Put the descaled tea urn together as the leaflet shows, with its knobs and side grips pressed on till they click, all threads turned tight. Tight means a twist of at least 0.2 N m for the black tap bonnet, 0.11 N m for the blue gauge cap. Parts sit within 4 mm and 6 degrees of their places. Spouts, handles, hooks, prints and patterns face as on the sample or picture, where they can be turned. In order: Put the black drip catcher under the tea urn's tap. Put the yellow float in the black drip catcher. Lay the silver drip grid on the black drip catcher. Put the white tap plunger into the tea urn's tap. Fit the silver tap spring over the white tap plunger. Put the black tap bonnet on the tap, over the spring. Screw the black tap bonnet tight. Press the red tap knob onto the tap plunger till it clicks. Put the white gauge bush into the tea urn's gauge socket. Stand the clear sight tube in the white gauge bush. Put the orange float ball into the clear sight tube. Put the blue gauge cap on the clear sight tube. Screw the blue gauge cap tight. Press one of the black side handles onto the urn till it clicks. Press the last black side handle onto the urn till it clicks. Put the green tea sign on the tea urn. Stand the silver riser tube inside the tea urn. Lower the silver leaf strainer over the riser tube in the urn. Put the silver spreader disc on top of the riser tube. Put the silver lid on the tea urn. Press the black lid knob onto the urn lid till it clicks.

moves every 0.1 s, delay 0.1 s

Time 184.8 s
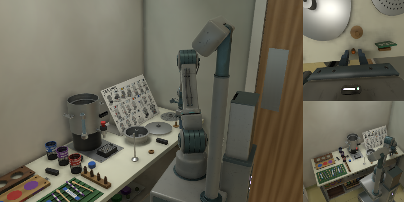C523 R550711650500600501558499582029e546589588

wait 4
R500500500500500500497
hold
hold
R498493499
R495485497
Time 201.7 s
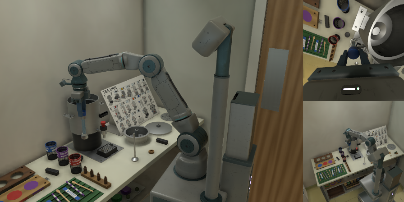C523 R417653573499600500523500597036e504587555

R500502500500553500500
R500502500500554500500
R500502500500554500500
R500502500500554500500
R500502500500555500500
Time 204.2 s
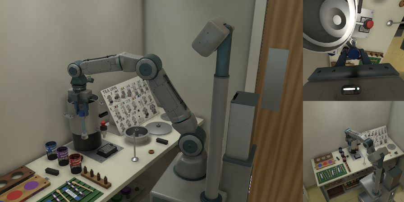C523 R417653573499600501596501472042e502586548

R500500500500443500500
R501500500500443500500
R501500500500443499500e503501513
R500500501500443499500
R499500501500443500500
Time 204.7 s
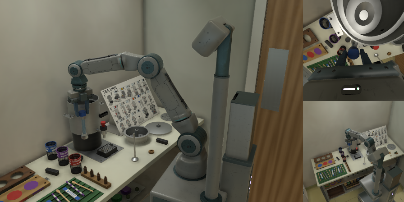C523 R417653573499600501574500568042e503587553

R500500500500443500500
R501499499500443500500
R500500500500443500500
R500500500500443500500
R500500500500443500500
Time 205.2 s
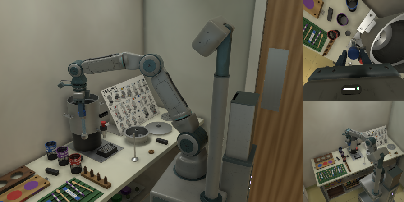C523 R417653573499600501470499595042e504587559

R500500500500443500500
R500500500500443500500
R500500500500443500500
R500500500500443500500
R500500500500443500500
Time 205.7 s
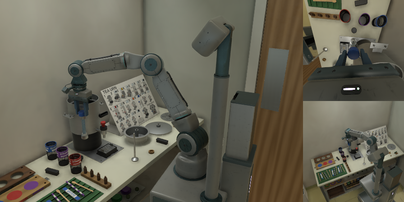C523 R417653573499600500406499533042e505589563

R500500500500443500500
R500500500500443500500e502506515
R500500500500443500500
R500500501500443500500
R500500500500446500500
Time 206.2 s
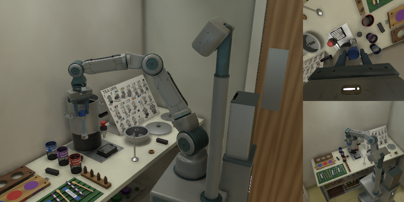C523 R417653573499600500423500436042e505591570

R501500500500462500500
R500500500500484500492
R500500500500515500500
R500501500500542500500
R500501500500555501500
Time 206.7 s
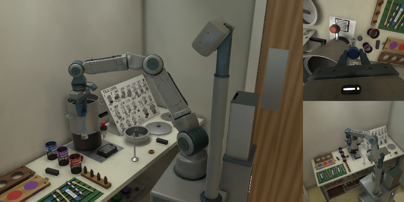C523 R417653573499600500451500413037e505592572

R500500500500557500497
R500500500500557500500
R500500500500557500500
R500500500500557500500
R500500500500557500500
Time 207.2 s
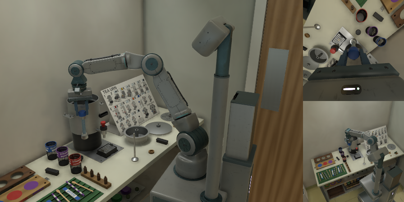C523 R417653573499600500400499497037e505589565

R500500500500557500500e499498491
R500500500500557500500
R500500500500557500500
R500500500500557500500
R500500500500557500500
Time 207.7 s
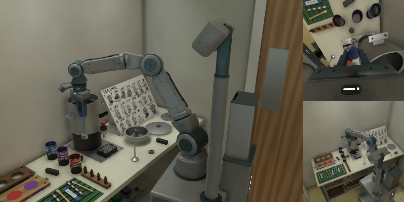C523 R417653573499600500446499584037e504588559

R500500500500557500500
R500500500500557500500
R500500500500557500500
R500500500500557500500
R500500500500557500500
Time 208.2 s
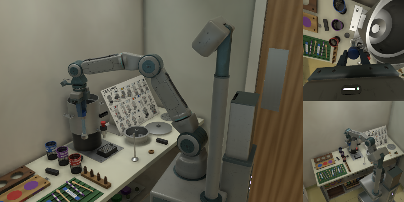C523 R417653573499600500534500594037e503587555

R500500500500557500500
R500500500500557500500
R500500500500557500500
R500500500500557500500e499499495
R500500500500557500500
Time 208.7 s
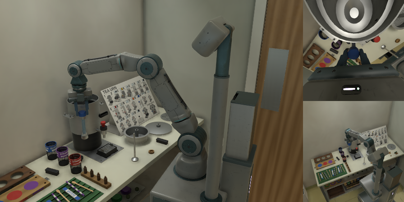C523 R417654573499600500598501519037e502587550

R500500500500557500500
R500500500500557500500
R500500500500557500500
R500500500500557500500
R500500500500554500500
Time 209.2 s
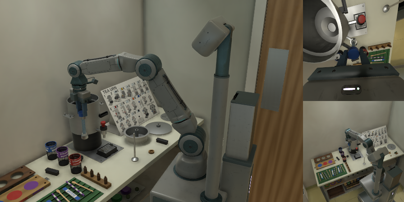C523 R417654573499600500559501419037e501586545

R500500500500538500500
R500500500500520500500
R500500500500508500500
hold
hold
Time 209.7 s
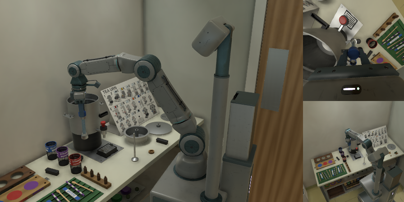C523 R417654573499600500515500401037e500587544

R500500500500476500506
R500500500500454500500
R500500501500444500500
R500500501500443500500
R500500500500442500500
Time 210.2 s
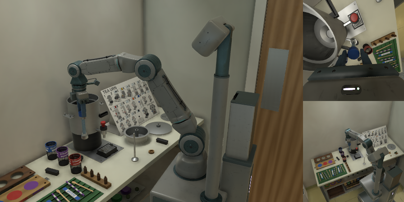C523 R417654573499600501562501421043e501586546

R500500500500443500500
R500500500500443500500
R500500500500443500500
R501500500500443500500
R501500500500443500500
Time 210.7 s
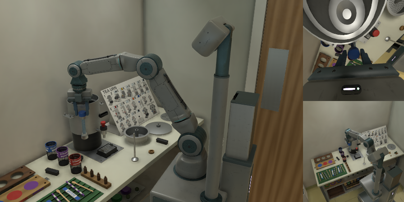C523 R417654573499600501599501513043e502586550

R500500500500443500500
R500500500500443499500e502502513
R500500500500443499500
R500500501500443500500
R500499500500443500500
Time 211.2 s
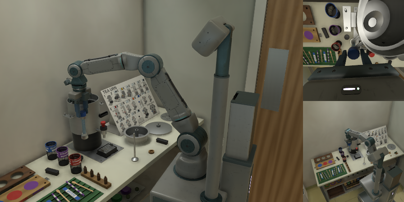C523 R417654573499600501531500595043e504587556

R500500500500443500500
R500500500500443500500
R500500500500443500500
R500500500500443500500
R500500500500443500500
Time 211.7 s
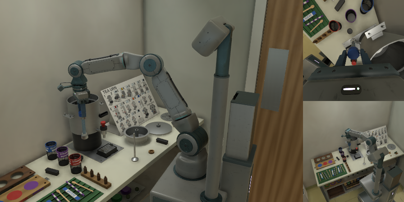C523 R417654573499600501442499582043e504588560

R500500500500443500500
R500500500500443500500
R500500500500443500500
R500500500500443500500
R500500500500443500500e502506515
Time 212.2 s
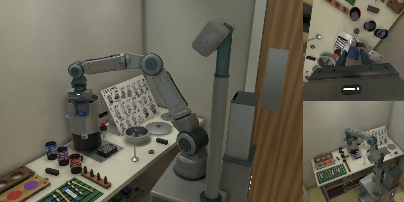C523 R417654573499600500402499482043e505590567

R500500500500443500500
R501500500500443500500
R501500500500446500500
R500500500500462500500
R499500500500484500492
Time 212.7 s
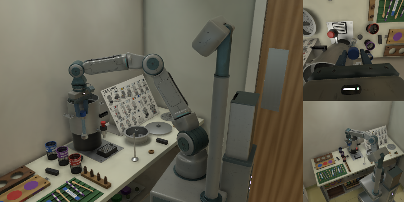C523 R417654573499600500460500408043e506593574

R500500500500515500500
R500500500500542500500
R500500500500555500497
R500500500500557500500
R500500500500557500500
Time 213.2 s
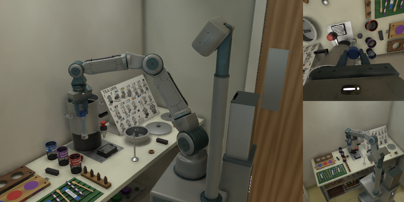C523 R417654573499600500420500439037e505591569

R500500500500557500500
R500500500500557500500
R500500500500557500500e499497491
R500500500500557500500
R500500500500557500500
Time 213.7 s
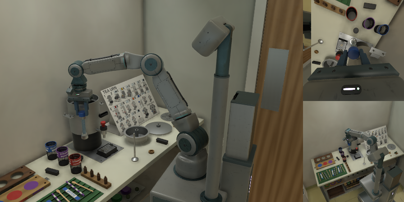C523 R417654573499600500407499537036e505589563

R500500500500557500500
R500500500500557500500
R500500500500557500500
R500500500500557500500
R499500500500557500500
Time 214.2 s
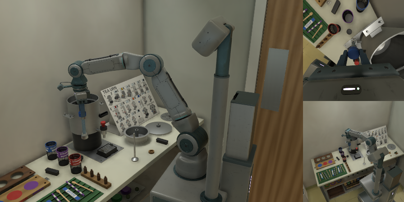C523 R417654573499600500483500599036e504587557

R499500500500557500500
R499500500500557500500
R500500500500557500500
R500500500500557500500
R500500501500557500500
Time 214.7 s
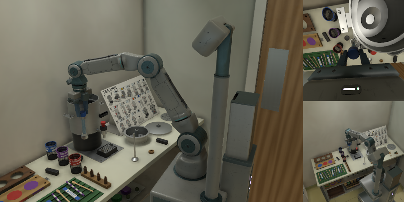C523 R417654573499600500576500565036e503586552

R500500501500557500500
R500500501500557500500e498500495
R500500501500557500500
R500500500500557500500
R500500500500557500500
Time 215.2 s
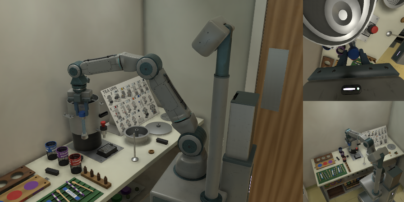C523 R417654573499600500595501469036e502586548

R500500500500557500500
R500500500500557500500
R500500500500554500500
R500500500500538500500
R500500500500520500500
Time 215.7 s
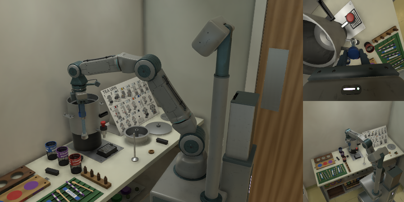C523 R417654573499600500526501403036e500587544

R501500500500508500500
hold
hold
R501500500500477500506
R501500500500454500500
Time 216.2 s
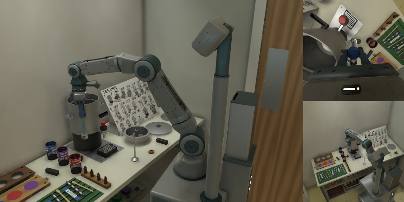C523 R417654573499600500517501402036e500586544

R500500501500443500500
R500500500500443500500
R500500500500443500500
R500499500500443500500
R500500501500443500500
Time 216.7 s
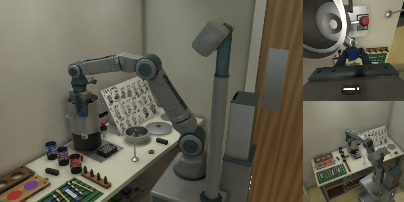C523 R417654573499600500588501453042e501586547

R500500500500443500500
R500500500500443500500
R500500500500443500500e503502512
R500500500500443500500
R500500500500443500500
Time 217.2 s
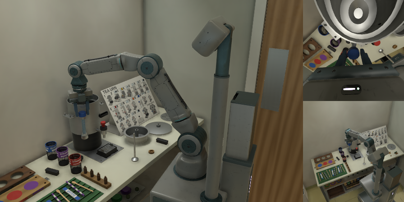C523 R417654573499600500586501551042e503587552

R500500499500443500500
R500500500500443500500
R500500501501443500500
R500500500501443500500
R500500500500443500500
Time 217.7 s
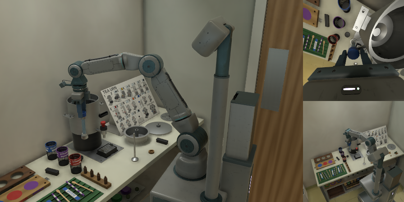C523 R417654573499600501490499600042e504587558

R500500500500443500500
R500500501500443500500
R500500499500443500500
R500500500500443500500
R501500500500443500500e502504514
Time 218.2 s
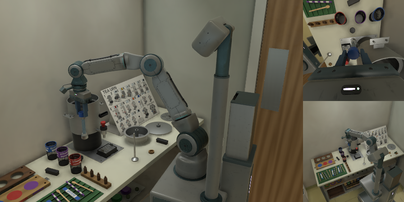C523 R417654573499600500410499543042e505589563

R501500500500443500500
R500500500500443500500
R500500500500443500500
R500500500500443500500
R500500501500443500500
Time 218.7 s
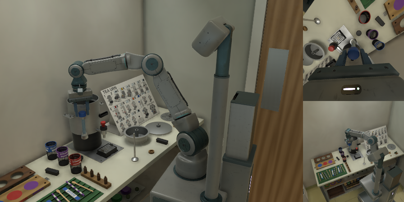C523 R417654573499600500417499445042e505591570

R500500500500446500500
R500500500500462500500
R500500500500483500492
R500500500500515500500
R500500500500542500500
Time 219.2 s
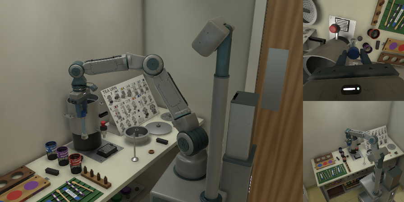C523 R417654573499600500465500406036e505593573

R500500500500555500500
R500500500500557500500e500495489
R500500500500557500497
R500500500500557500500
R500500500500557500500
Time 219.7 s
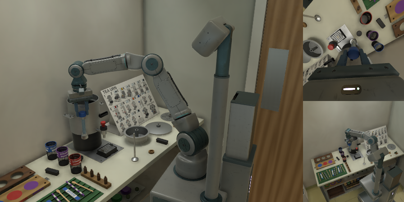C523 R417654573499600500403499476037e505590566

R500500500500557500500
R500500500500557500500
R500500500500557500500
R500500500500557500500
R500500500500557500500
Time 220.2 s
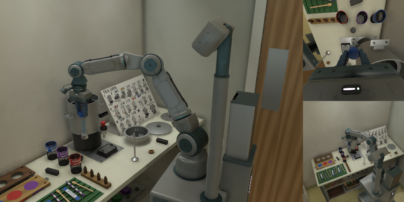C523 R417654573499600500429499571037e504588560

R500500500500557500500
R500500500500557500500
R500499500500557500500
R500499500500557500500
R500499500500557500500
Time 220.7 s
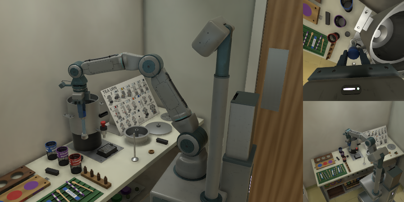C523 R417654573499600500524500597037e503587554

R500499500500557500500e498499494
R500499500500557500500
R500499500500557500500
R500499500500557500500
R500499500500557500500
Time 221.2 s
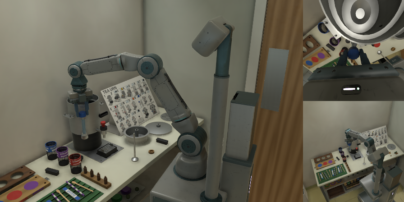C523 R417654573499600500592501539037e503587551

R500499500500557500500
R500499500500557500500
R500499500500557500500
R500499500500557500500
R500499500500557500500
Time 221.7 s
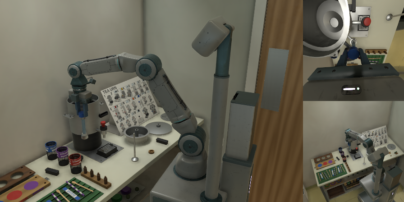C523 R417655573499600500574501433037e501587546

R500499500500554500500
R500499500500538500500
R500499500500520501500
R500499500500508501500
hold
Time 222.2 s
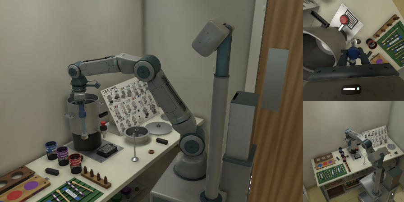C523 R417655573499600500516501401037e500587543

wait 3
R500498500
hold
hold
R500498500500478500506
R500498500500456500500
R501498500500446500500
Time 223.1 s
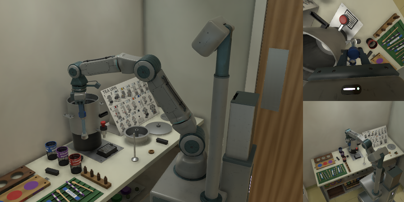C523 R417654573499600500526501403042e500587543

R501500500500446500500e504500511
R500501500500445500500
R500500501500445500500
R500500500500445500500
R500500500500446500500
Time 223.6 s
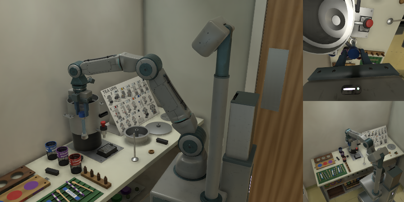C523 R417654573499600500597501477043e502586549

R500500500501446500500
R500500500501448500500
R501500500500463500500
R500500501500484499492
R500500500500514499500
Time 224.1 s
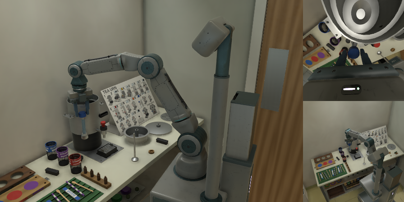C523 R417654573498600501585501553043e503587552

R500500500500540500497
R500500500500553500500
R500500500500555500500
R500500500500555500500
R500500500500555501500
